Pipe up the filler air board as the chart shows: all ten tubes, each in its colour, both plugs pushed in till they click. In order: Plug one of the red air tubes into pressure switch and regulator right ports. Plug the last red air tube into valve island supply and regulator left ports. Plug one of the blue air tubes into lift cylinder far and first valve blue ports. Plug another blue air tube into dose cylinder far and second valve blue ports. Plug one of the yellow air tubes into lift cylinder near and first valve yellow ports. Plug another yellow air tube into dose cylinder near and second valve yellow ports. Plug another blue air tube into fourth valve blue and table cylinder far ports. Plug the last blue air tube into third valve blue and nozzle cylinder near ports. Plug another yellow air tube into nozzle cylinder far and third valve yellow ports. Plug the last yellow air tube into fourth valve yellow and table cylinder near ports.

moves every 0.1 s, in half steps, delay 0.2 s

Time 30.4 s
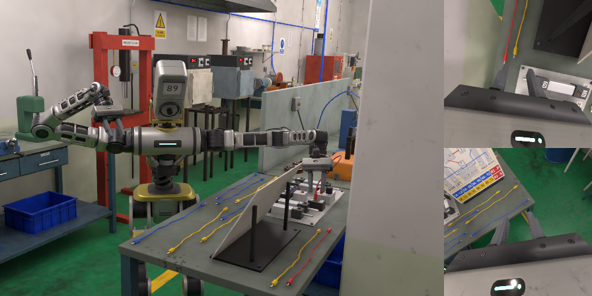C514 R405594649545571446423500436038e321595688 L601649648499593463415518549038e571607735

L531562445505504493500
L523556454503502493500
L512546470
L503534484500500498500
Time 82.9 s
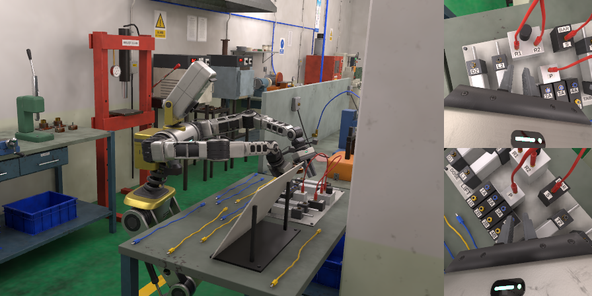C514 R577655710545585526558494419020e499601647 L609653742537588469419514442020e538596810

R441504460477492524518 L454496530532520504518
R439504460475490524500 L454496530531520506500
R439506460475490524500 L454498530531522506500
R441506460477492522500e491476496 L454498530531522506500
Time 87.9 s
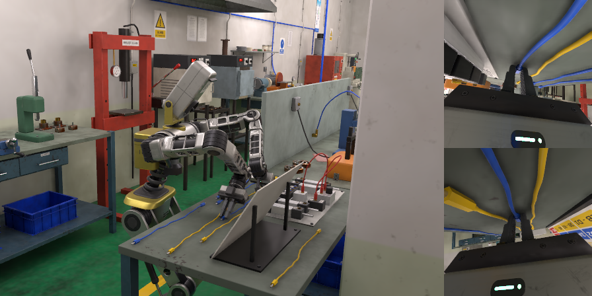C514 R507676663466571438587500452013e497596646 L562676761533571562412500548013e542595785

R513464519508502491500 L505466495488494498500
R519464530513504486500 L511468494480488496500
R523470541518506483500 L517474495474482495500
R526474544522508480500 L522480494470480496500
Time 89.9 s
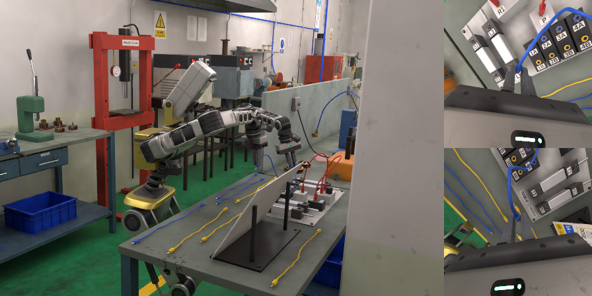C514 R549628717524597508565491425013e494578655 L596644753531594485410524465013e534592818

R584472553520506479500e521510541 L559478489471482494500
R589502548521508478500e526526536 L563484488471482494500
R589530544521508478500e527538530 L566492486471482494500
R584552539520508479500 L561502487471482494500
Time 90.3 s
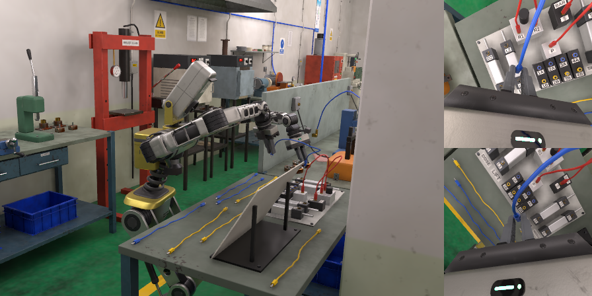C514 R568623729539590521560493420013e499580664 L609639750538587469417517448013e536595816

R577566535520506479500 L553514488473482495500
R563578531520506479500 L543530488473484495500
R554588525518506481500 L533542488474484495500
R543588521515506487500e515550515 L526550491478486496500
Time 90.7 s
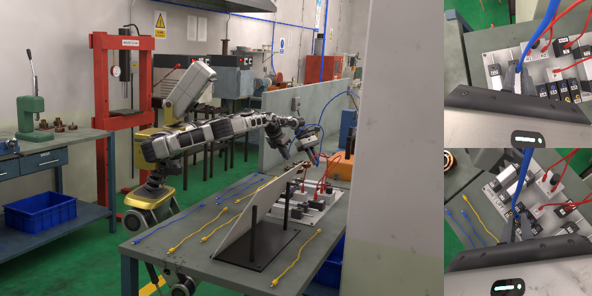C514 R585636737553579532554497416013e504592669 L621642747546578456425507434013e538601814

R531580518510504490500e511544516 L520550490484490497500
R520562512505502493500 L514544492490496498500
R509546506 L507536493496498499500
R502526500 L502524498
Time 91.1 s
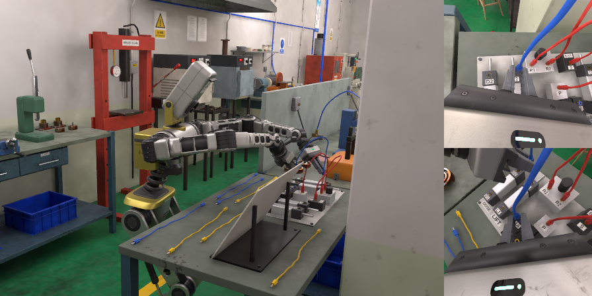C514 R592652741560571536552500414013e507603672 L626653745551571451430500428013e539608814

R498514500 L500512500
hold
hold
hold
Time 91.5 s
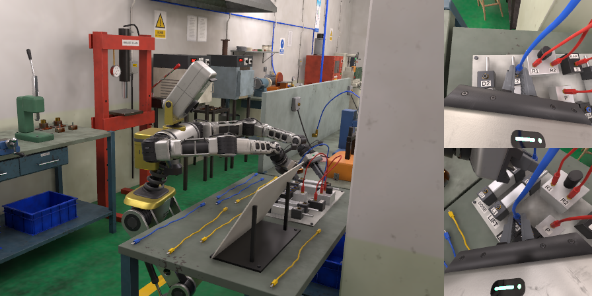C514 R592656741560571536552500414013e508605672 L626656745551571451431500428013e539610813

hold
R500506498 L498508502
R500512498 L498514502
R500514498 L498514502
R500512498 L500510502
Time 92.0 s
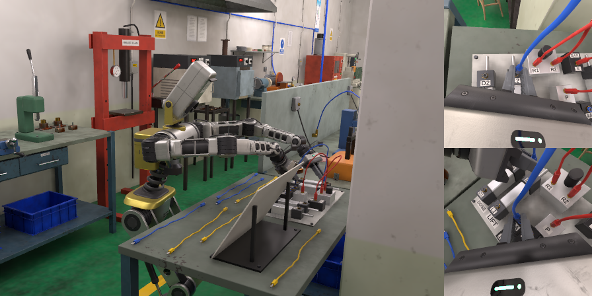C514 R592658741560571536552500414013e508606672 L626658745551571451431500428013e539611814

R500510500 L500510500
R500510500 L500510500
R500510500 L500510500e500498498
R500512500 L500512500e500500498
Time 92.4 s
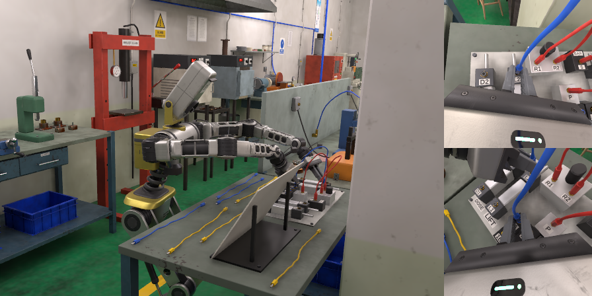C514 R592660741560571537552500414013e508607672 L626660745551570451431500428013e539612814

L500512502e500500498
R500510500
hold
hold
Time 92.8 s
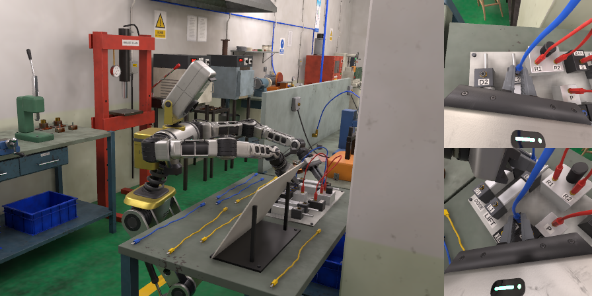C514 R592661741561570537552500414013e508607672 L626661745552570450431500428013e539611814

hold
R500510500 L500514502
R500514500 L500518500
R500520500 L500522500
R500524500 L500524500
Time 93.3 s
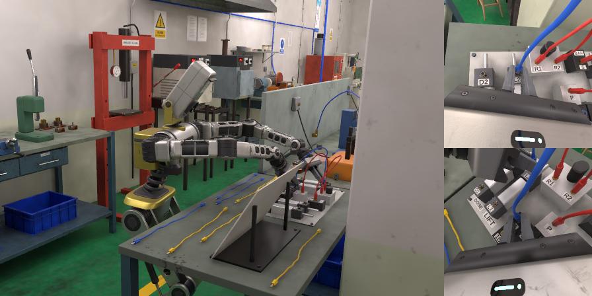C514 R592661741561570537552500414013e508608672 L626661745552570450431500428013e539612813

R502528500 L500528500
R502530500 L500532500
R502528500 L500532500
R502526500 L502530500
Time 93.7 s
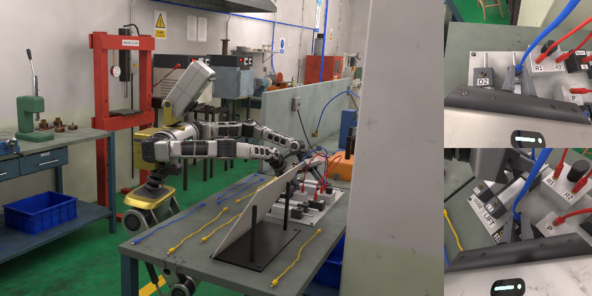C514 R592663741562570537552500414013e508609672 L626662745553569450431500428013e539613814

L500526500
hold
hold
R500514500 L500514500
R500504500497500504510 L500504500503502505510
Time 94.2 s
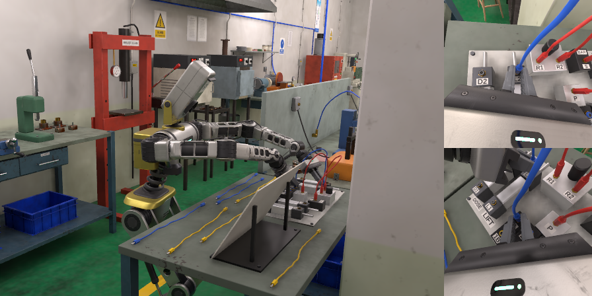C514 R592663741562569537552500414013e508609672 L626663745553569450431500428013e539613813

R500500500499500504507 L500500502503500505507
R500498500500500502500e501494504 L500498500502500502500
Re499488504
hold
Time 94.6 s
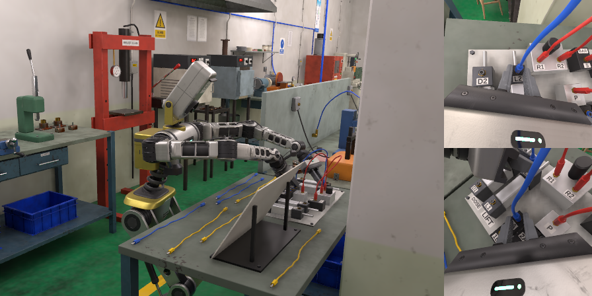C514 R593663741561571537552501414020e508608672 L626663746551571451431500428020e539613813

R494494497 L495494505
R487484491 L488484512
R474472485498500502500 L480466521502502500500
R463468481495498505500 L473450525506504501500
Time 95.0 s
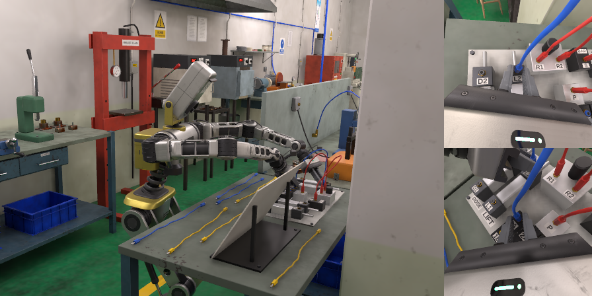C514 R592662740560571537552500414020e507606671 L625662746551571451431500428020e539612815

R453474479492496509500 L470434529514508501500e484458528
R449484478487494514500 L470420527522514502500e487448514
R447492478482494519500 L473410525528518503500
R447496480477494522500 L471408525532520504500
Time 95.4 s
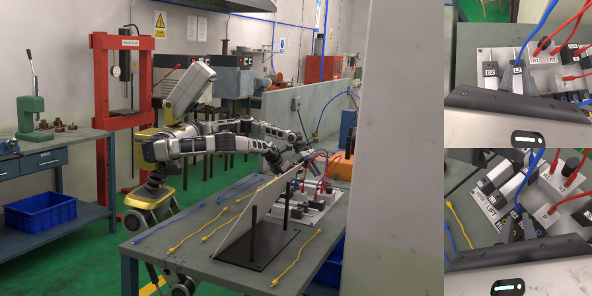C514 R583656736556575534553499415020e505598664 L619650752548575454427505431020e535603821

R445498481477492522500 L468408526532522504500
R445502481479492522500 L466410530532520504500
R445502479479492522500 L461410531532520504500e489446486
R445502479477492522518 L459412533532522504518e487444485
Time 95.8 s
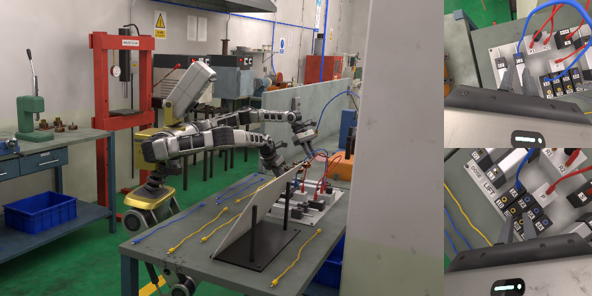C514 R569655731540589522559494420020e503593663 L611627759539586468417518448020e533593820

R445504479478494520500 L452418538534520504500
R445506481480494521500 L445426542534520504500
R443506481479492522500e496482509 L438438547532520504500
R443504481477492522500 L431448550532520504500
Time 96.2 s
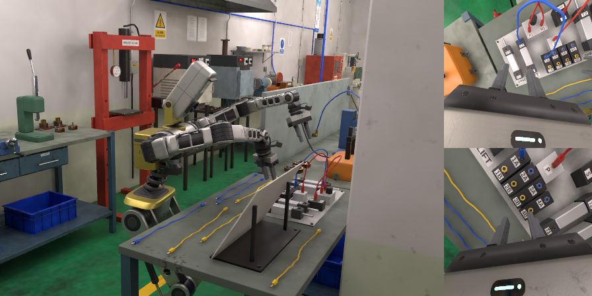C514 R557656726524597509565491424038e502590664 L601609767533593484409527467038e530582818

R445506481478492520500 L429460553532522504500
R445506481478492520500 L429474553532522504500e470482531
R445506479479494522500 L429504551534520504500e468494539
R445506481479494522500 L429530551534520504500
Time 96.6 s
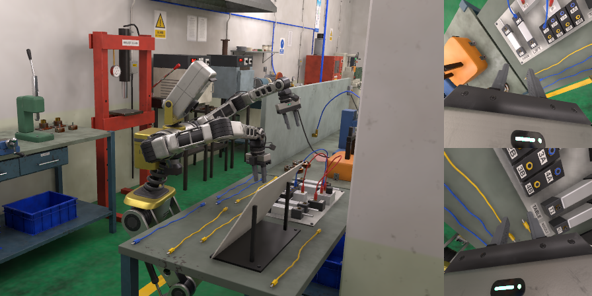C514 R544657722509599494571489430038e502587666 L585600779530595502405530489038e523577824

R445508481478492520500 L433550550531520506500
R445508481478492520500 L436560549531520506500e469516545
R445506481479494522500 L445570542534520504500e472516539
R447504480479494522500 L454580536532520504500e484526531
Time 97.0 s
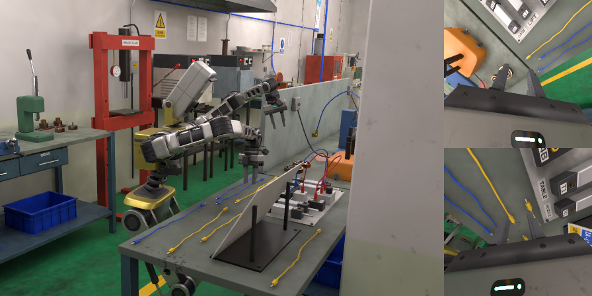C514 R533658718496598479576490435038e502586669 L572607788529594518404528507038e517581835

R447506480477492522500 L465590532531520506500
R445506481478492520500 L472592527531520506500
R445506481480492521500e502500519 L479594522532520504500
R445506481479494522500e504502521 L484596521532520504500
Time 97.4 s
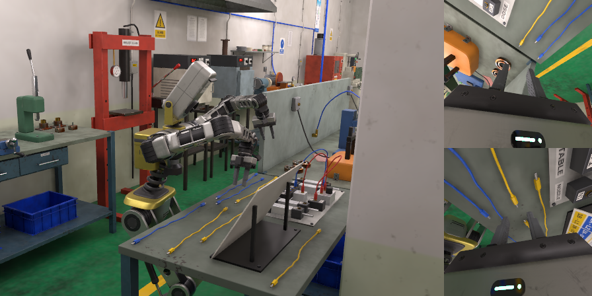C514 R520659713480590461581493442038e503587672 L562628797531587539407519531038e515587841

R447504480477494522500 L490598518530520504500
R448506482480492521500 L497598514530520504500
R454508483482494519500 L500592510528518503500
R462512487485496515500 L500580508522514502500
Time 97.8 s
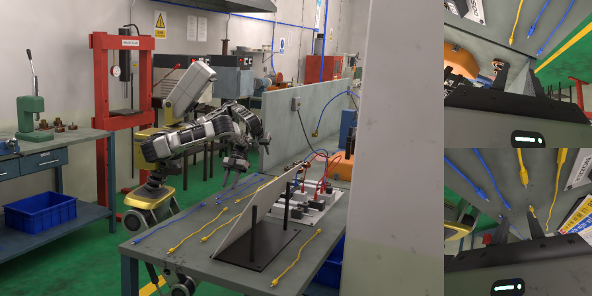C514 R509660710470580448584497446038e504588676 L560647801535578552412509546038e519593839

R475520491490496510500 L501562504514510503500
R489526496495498505500 L502544502
R496522499 L500528502502502500500
R500514500 L500516500
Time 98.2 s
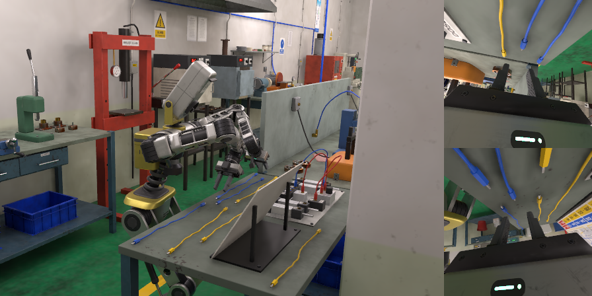C514 R502664707465571439586500450038e505592679 L560663802539571559417499555038e525596834

R500506500
hold
hold
R500510502500498500482 L500510502498498500482
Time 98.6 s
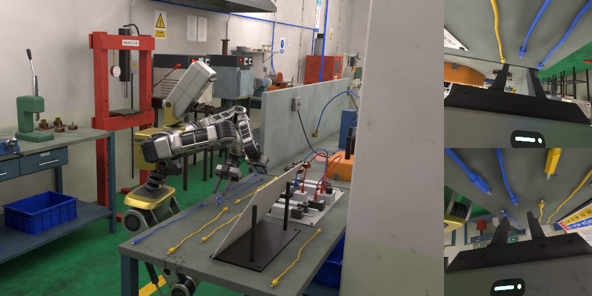C514 R502666707464571439586500449038e506593679 L560666802539570559417499556038e525597834

R500520502500496500500 L499520504498496500500
R500526502500494500500 L499528506498494500500
R500530502500494500500e503510515 L499530504e504526501
R500530502 L497530504500496500500
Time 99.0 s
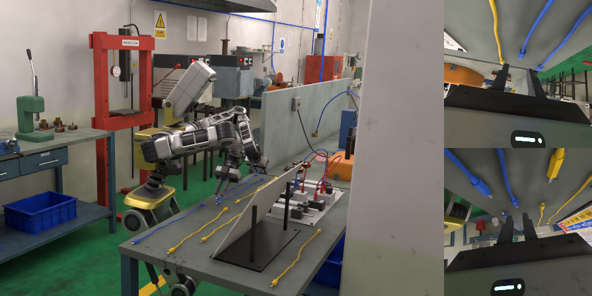C514 R502669707465571438587500451020e506595680 L560669803538571559416500554038e526599834

R502526500500498500500 L499526504
R500520500 L500520500
R500514500 L500516500
R500508500 L500510500
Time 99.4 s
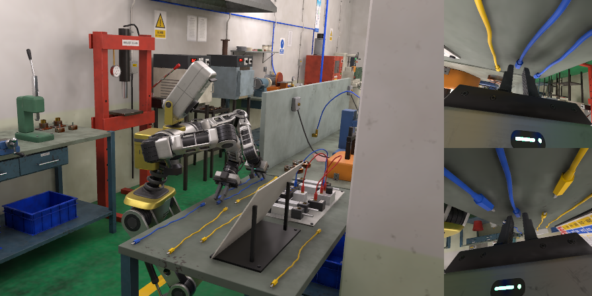C514 R502676707467571437589500454020e507598683 L560675803537571560414500552020e527603833

R500504500
R500504500
R500504500500500500480 L500502500500500500480
hold
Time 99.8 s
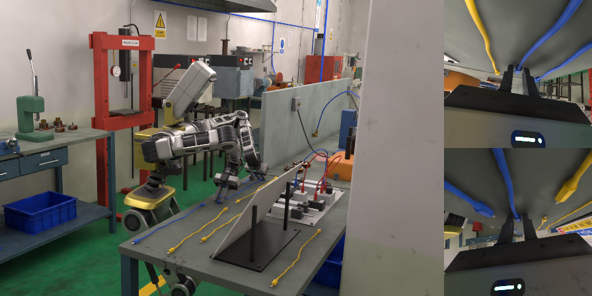C514 R502677707467571437589500454020e507599683 L560677803537571560414500552020e528603833

hold
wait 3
R500496500 L500492498
R502486502502500498500 L501482496498500500500
R506470503505502497500 L501468496494496499500
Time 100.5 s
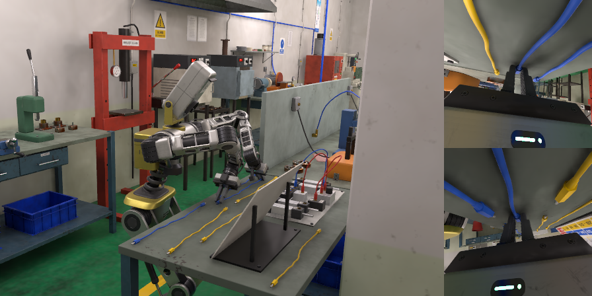C514 R502677708467570437589500454013e507598683 L560677803537571560414500552013e528603833

R509460506507502493500 L503456494490492498500
R517460509511504488500 L506454491482486497500
R522464510515506485500 L510454490477482493500
R526466511520508481500 L514454490473480493500
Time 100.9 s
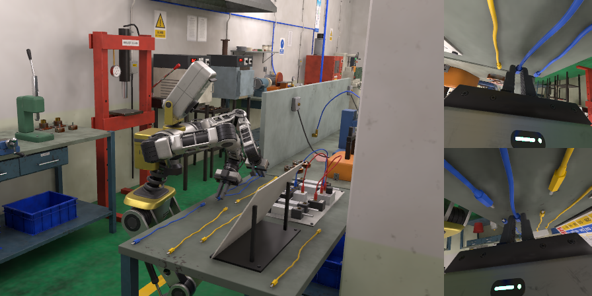C514 R504670709469575441588499453013e506593679 L560669802535574557412504548013e524601836

R526466511520508481500 L514456489471478492500
R526466511520508481500e482464468 L514456489471478492500
R526466511520508479500 L516456489471478492500
R528464512522508480500 L519452487471478492500
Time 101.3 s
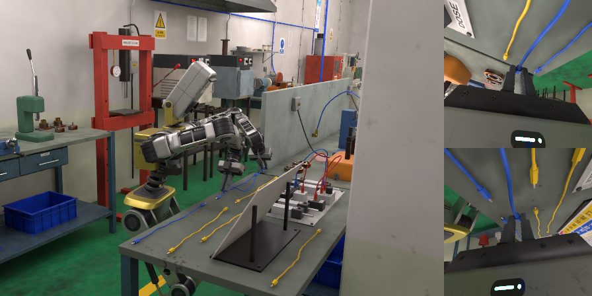C514 R510661711479587456584493446013e502585672 L563658800531584544406519529013e519600841

R532460512522506482500 L521448486471478492500
R540456514520508481500 L528442483471478490500e491484504
R546454515520508481500 L532438480471478490500e496480497
R548450515520508479500 L537434477471478492500e502480492
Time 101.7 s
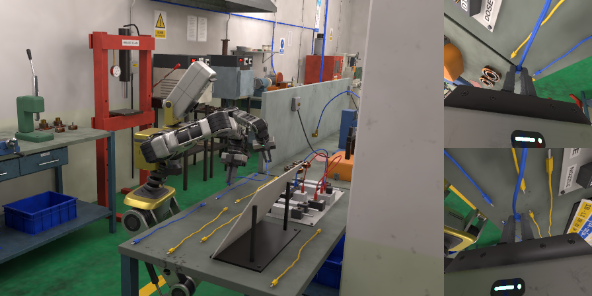C514 R516654714489595470580491441013e498580665 L567648797529590531404528509013e517598843

R550448516520508479500 L539434475471478492500
R556448517520508481500 L546434474469478492500
R560448518520506481500 L552434471469478492500
R564450518520506479500 L559436469471478492500
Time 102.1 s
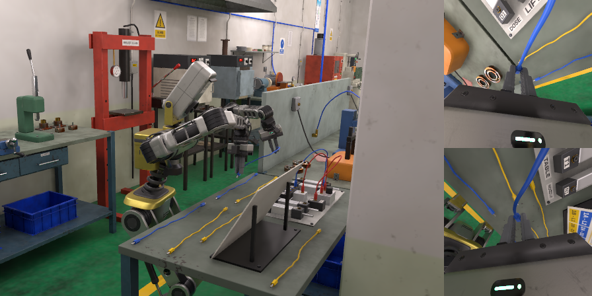C514 R529641718503599487574489434013e495577661 L577631791532594513407534483013e518594840

R568450517520508479500e494490497 L564438465471478490500
R572452520522508480500e497492504 L570444465471478490500
R575454521520508479500 L575454461471480490500
R582460520520508479500 L584466457471480490500e530484451
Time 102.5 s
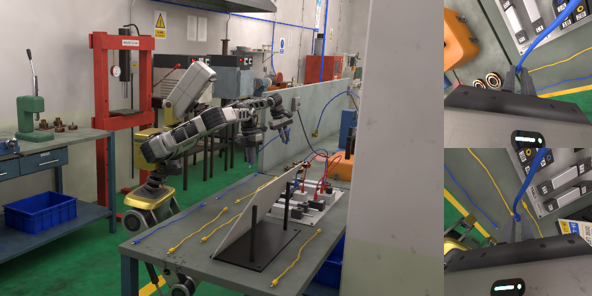C514 R542631721516599500569489428013e494575660 L589619785535593500413533462013e523588833

R586466521520506479500 L590478454471478490500e533488445
R586480521520506479500 L590496454471478492500e535500444
R586494521520508479500 L588514456471478490500e532512451
R584516520520508479500 L581540461471478490500
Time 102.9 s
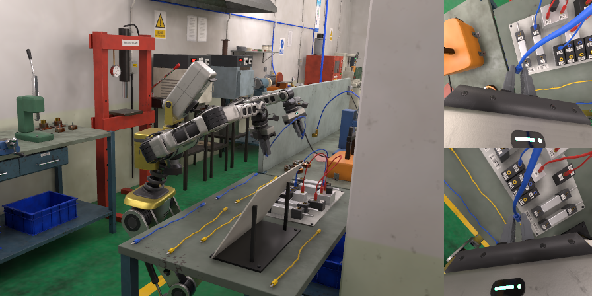C514 R562622727533593516563491423013e497578664 L610613774543589484424526440013e530586821

R580536519520508479500 L574562463471478490500
R568552517520508481500 L563578469471478490500
R554564515520506481500 L552586473471480492500
R539576510520506481500e510542482 L536594483473480493500e508548510
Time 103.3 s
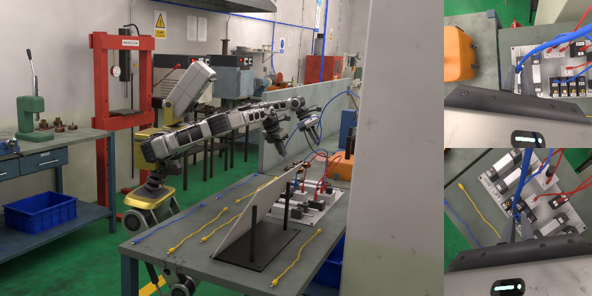C514 R578627730545585526557494418013e502587666 L625622766551582475436517425013e536594814

R527584507520506483500 L525600488475482491500e502546519
R517582507515504487500 L518594491479486492500e501542515
R513576507510504490500 L514584492485488495500e503542507
R509558504 L509564494490494498500e504532499
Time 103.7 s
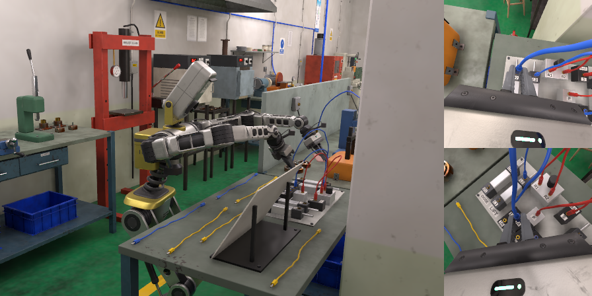C514 R586644732557574535553499415013e504596662 L633642762560573467448504415013e538604816

R504540503502500498500 L505544497496498499500
R502524500 L502524500
R500514500 L500512500
hold
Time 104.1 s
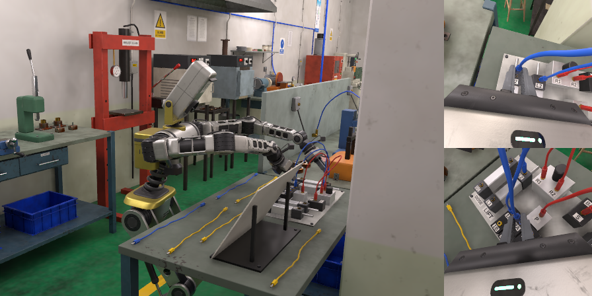C514 R588655733560571537552500415013e505601663 L635655761562570465452500412013e538609816

L498502500
hold
hold
hold
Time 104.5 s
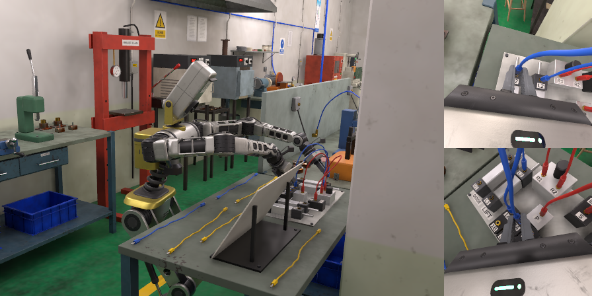C514 R588656733560571537552500415013e505601663 L635656761562570466452500412013e538609816

R500504498 L500506500
R501510496 L500512500
R501512496 L500514500
R500510498 L498510500
R500510500 L498510500
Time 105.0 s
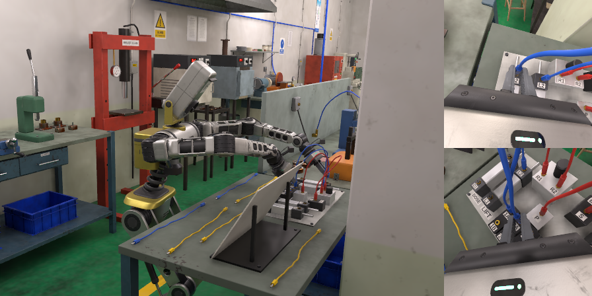C514 R588658733560571537552500415013e505602663 L635658761562570466452500412013e538610816

R500510500 L500512500
R500512502 L500512500
R500512500 L500512500
R500510500
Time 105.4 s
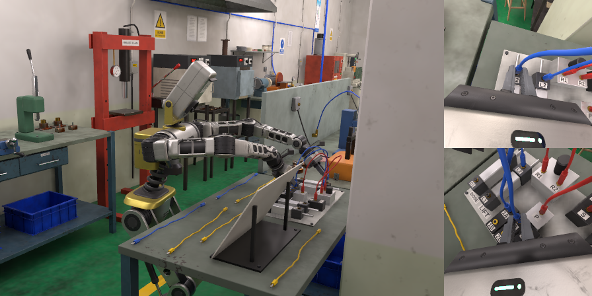C514 R588660733560571537552500415013e506603663 L635660761563570465452500412013e538611816

hold
hold
R500512500 L498512500
R500518500 L498518500
R502522500 L500524500
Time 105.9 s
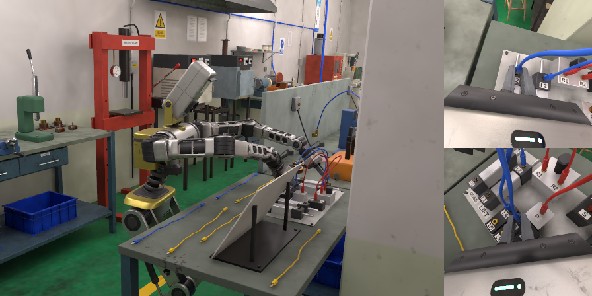C514 R588661733561570537552500415013e506604663 L635660761563570465452500412013e538612816

R502522500 L500524500
R502526500 L500526500501500504500
R502530500 L500530500
R502530500 L500532500
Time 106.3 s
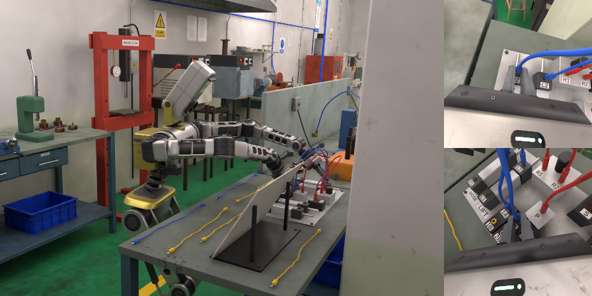C514 R588662733561570537552500415013e506605663 L635662761564569465452500412013e538613816

R502524500
R502524500
hold
hold
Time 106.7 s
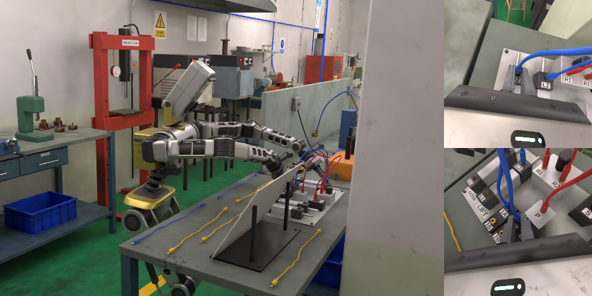C514 R588663733562569537552500415013e506606663 L635663761564569465452500412013e539613815

R502512500 L500512500
R500502500497500504510 L498502500503500505510
R500500500500500502507 L498500500501500504507
hold
L500496500
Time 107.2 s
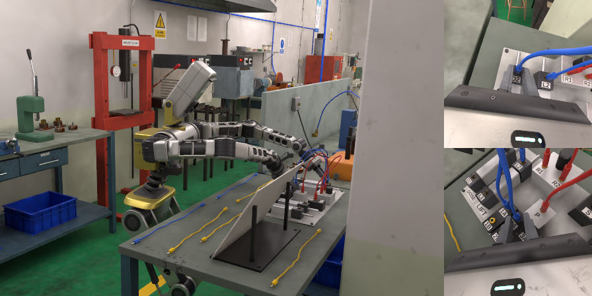C514 R588663733561570537552500415020e506606663 L635663761562570466452499412020e539613815

R500498500 L500498500
R494492497 L493494503
R485484491e494476489 L484484507
R473472481498502500500e486464475 L470472517
